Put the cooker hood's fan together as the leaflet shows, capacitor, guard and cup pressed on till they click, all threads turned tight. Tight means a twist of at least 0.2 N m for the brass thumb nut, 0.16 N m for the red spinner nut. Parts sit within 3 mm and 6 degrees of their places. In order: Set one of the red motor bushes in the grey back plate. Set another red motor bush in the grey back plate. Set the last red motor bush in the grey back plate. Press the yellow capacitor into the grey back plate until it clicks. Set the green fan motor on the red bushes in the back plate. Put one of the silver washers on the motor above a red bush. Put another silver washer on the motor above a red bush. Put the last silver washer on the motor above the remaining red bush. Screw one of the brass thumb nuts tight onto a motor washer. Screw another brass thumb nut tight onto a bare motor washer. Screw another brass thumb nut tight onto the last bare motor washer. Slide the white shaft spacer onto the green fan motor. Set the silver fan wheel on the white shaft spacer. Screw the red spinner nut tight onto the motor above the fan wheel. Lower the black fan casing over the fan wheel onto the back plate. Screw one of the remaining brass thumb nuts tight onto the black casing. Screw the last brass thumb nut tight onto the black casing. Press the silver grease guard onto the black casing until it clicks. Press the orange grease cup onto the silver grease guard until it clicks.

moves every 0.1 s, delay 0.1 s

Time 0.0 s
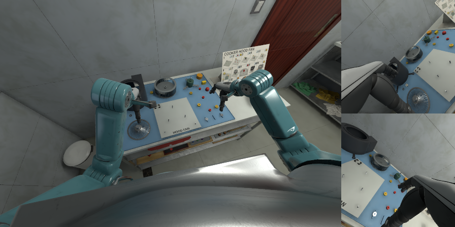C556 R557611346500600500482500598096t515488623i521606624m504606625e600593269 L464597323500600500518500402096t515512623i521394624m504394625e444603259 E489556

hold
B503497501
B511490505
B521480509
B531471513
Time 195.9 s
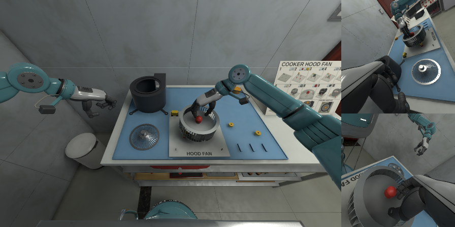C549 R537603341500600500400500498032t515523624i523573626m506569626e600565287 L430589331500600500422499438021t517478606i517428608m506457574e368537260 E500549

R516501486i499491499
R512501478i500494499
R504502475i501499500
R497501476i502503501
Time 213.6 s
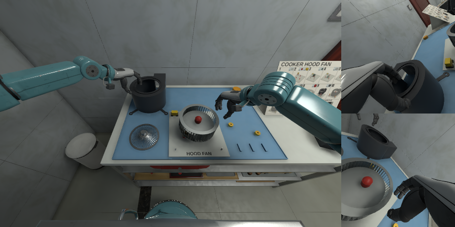C549 R559594337500600500475501597039t515520625i524574626m506573625e617565269 L451588376516597521442526423055t515488624i524418626m506418625e389541289 E500549

R558506504500479500500
R558508504500479500500
R557510504500479500500
R556512504500479500500
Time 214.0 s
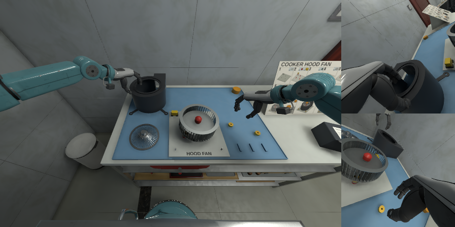C548 R585597338500600499446501584039t515520625i524574626m506573625e627557255 L451588376516597521442526423055t515488624i524418626m506418625e389541289 E500549

R553514504500480500500
R545515503500483500500
R534516502500487500500
R521514501500491499500
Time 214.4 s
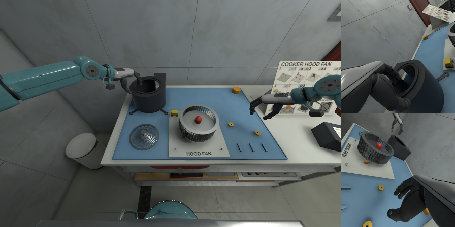C549 R607604340499600499425500566039t515520625i524574626m506573625e626558256 L451588376516597521442526423055t515488624i524418626m506418625e389541289 E500549

R510511501
R504506501
hold
hold
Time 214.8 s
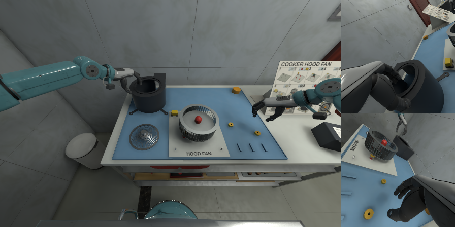C549 R610607340500600499422500563039t515520625i524574626m506573625e625559257 L451588376516597521442526423055t515488624i524418626m506418625e389541289 E500549

R500500500500499500500
hold
hold
L500505500
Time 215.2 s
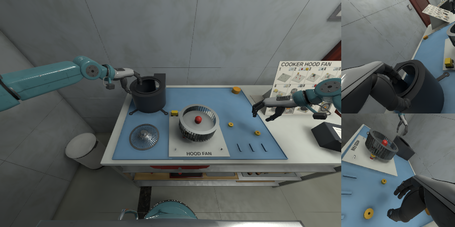C549 R610607340500600500422500562039t515520625i524574626m506573625e625559257 L451588376516597521442526423055t515488624i524418626m506418625e389541289 E500549

L500510501
L501514501
L501516501t500497500i500503500m500503500
L500517501t500495500i500505500m500505500
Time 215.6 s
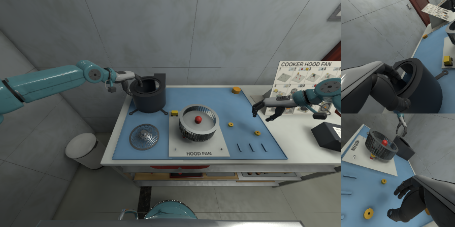C549 R610607340500600500422500562039t515520625i524574626m506573625e625559257 L452594376516597521442526423054t515488624i524419626m506419625e389543289 E500549

L500516501500500501500i500505500
L500513500t500496500i500505500m500505500
L500511500t500496500i500505500m500505500
L500508500t500496500i500505500m500505500
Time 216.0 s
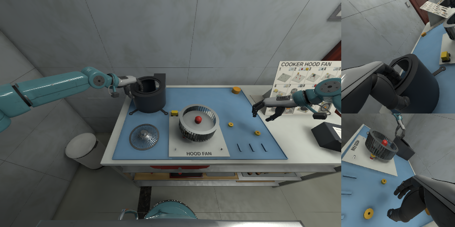C549 R610607340500600500422500562039t515520625i524574626m506573625e625559257 L452600376515597521442526423042t515482624i523425626m506425625e390546290 E500549

L500505500t500496500i500506500m500505500
Lt500496500i500506500m500505500
L500502500t500496500i500506500m500505500
Lt499500500i500501500m500505500
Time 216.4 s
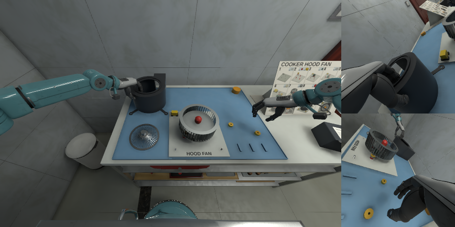C549 R610607340500600500422500563039t515520625i524574626m506573625e625559257 L452601376515597521442526423032t516479625i524431626m506431625e391547290 E500549

Lm500505500
Lm500505500
Lm500505500
Lm500505500
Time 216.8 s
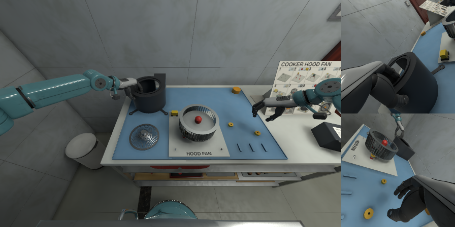C549 R610607340500600499422500563039t515520625i524574626m506573625e625559257 L452601376515597521442525423031t515480625i524431626m506437625e391547290 E500549

Lm500505500
Lt501486497i499507498m500504497
Lt502473493i499513497m500509495
Lt504464488i498517495m499513493
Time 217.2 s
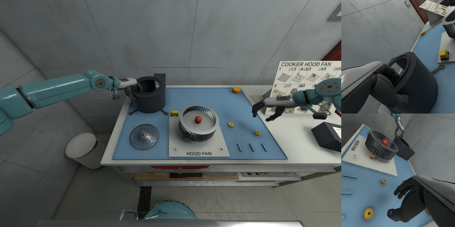C549 R610607340500600499422500563039t515520625i524574626m506573625e625559257 L452602376515597520442525423026t515478624i523433625m506441624e391547290 E500549

Lt503467488
Lt503467488i498516495
Lt504467488
Lm500512495
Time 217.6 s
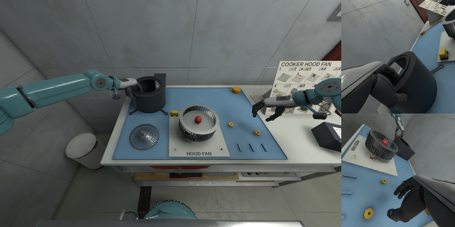C549 R610607340500600499422500563039t515520625i524574626m506573625e625559257 L452602376514597519441524423022t514475624i523434625m506442624e391547290 E500549

L500498500
L500497500
L500496500
hold
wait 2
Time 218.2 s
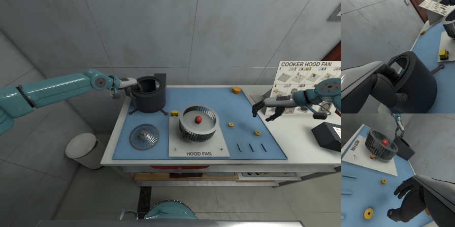C549 R610607340500600499422500563039t515520625i524574626m506573625e625559257 L452602376514597519441524423022t515475624i523435625m506442624e391546290 E500549

L500494500
L500489500
L501480500
L502472499e495486497
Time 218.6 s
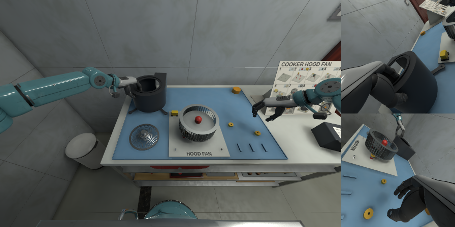C549 R610607340500600499422500563039t515520625i524574626m506573625e625559257 L452598376514597519441524423022t514475624i523435625m506442624e391545290 E500549

L505462495502500498500e494482497
L510457490e494481496
L517458484e495481496
L524462478e497481497
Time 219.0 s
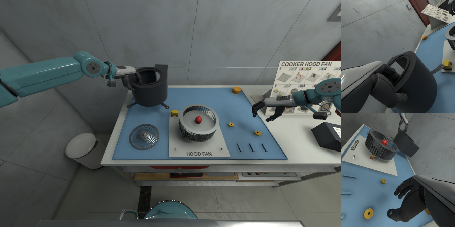C549 R610607340500600499422500563039t515520625i524574626m506573625e625559257 L455584373514597519441524423022t514475624i523435625m506442624e389539289 E500549

L530467474e499482498
L533471471
L535476469
L536480468
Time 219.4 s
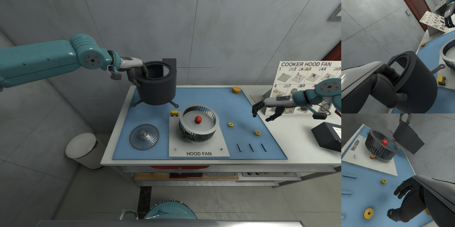C549 R610607340500600499422500563039t515520625i524574626m506573625e625559257 L468571362514597519441524423022t514475624i523435625m506442624e389530289 E500549

L537484468
L537487467
L538488466
L538490466e520490511
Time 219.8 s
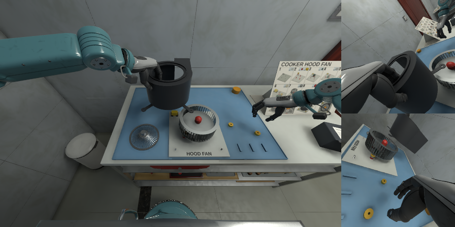C549 R610607340500600499422500563039t515520625i524574626m506573625e625559257 L486565346514597519441524423022t514475624i523435625m506442624e395526293 E500549

L538493467e525488512
L538495467
L538497466t506467487
L537498467
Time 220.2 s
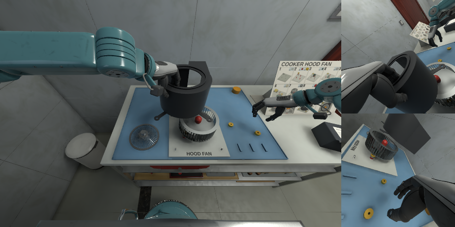C549 R610607340500600499422500563039t515520625i524574626m506573625e625559257 L500563333514597519441524423022t514475624i523435625m506442624e404522297 E500549

L533501470
L529504474
L523506479e528497506
L517507484e520498504
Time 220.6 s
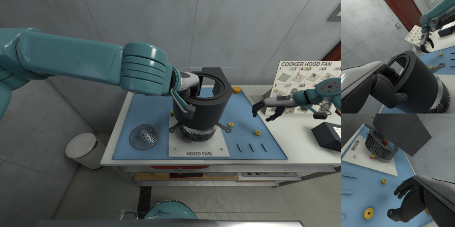C549 R610607340500600499422500563039t515520625i524574626m506573625e625559257 L514565320514597519441524423022t515475624i523435625m506442624e418521302 E500549

L510506491e512503503
Re501498499 L504505496
L501502499
hold
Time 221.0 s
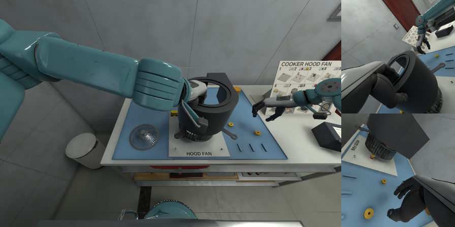C549 R610607340500600499422500562039t515520625i524574626m506573625e625559257 L518568317514597519441524423022t515475624i523435625m506442624e424521303 E500549

hold
hold
hold
hold
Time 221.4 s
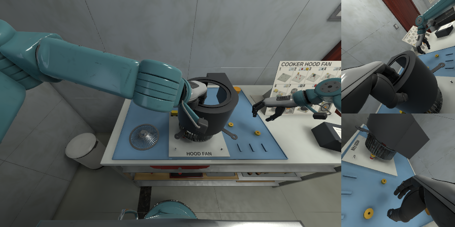C549 R610607340500600499422500563039t515520625i524574626m506573625e625559257 L518568317514597519441524423022t515475624i523435625m506442624e424521303 E500549

L499499500
hold
hold
L500498499
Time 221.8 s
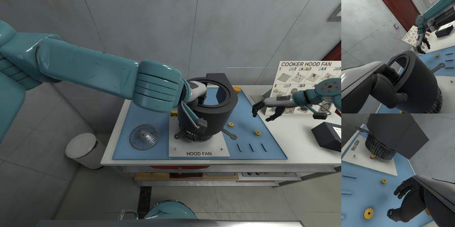C549 R610607340500600499422500563039t515520625i524574626m506573625e625559257 L518568317514597519441524423022t515475624i523435625m506442624e424521303 E500549

hold
hold
L500501500502500499500
L500505500502499500500
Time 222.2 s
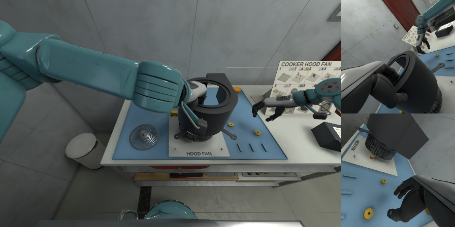C549 R610607340500600499422500563039t515520625i524574626m506573625e625559257 L518569317514597519441524423022t515475624i523435625m506442624e424521304 E500549

L500511500
L500517500502499500500
L500524499
L500528499
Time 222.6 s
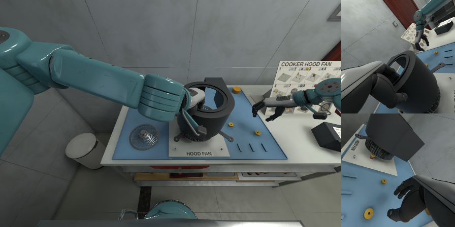C549 R610607340500600499422500563039t515520625i524574626m506573625e625559257 L518577317512597520442523422022t515475624i523435625m506442624e426526305 E500549

L500529499e504518502
L500528500
L500523500
L499518500
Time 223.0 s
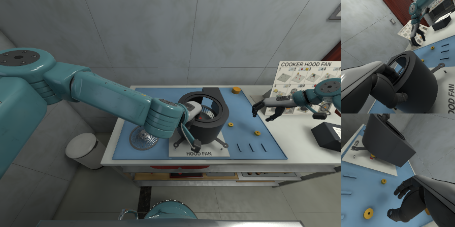C549 R610607340500600499422500563039t515520625i524574626m506573625e625559257 L518589317512597520442523422022t515475624i523435625m506442624e427532306 E500549

L499511499
L500506499t504467487m499511495
hold
hold
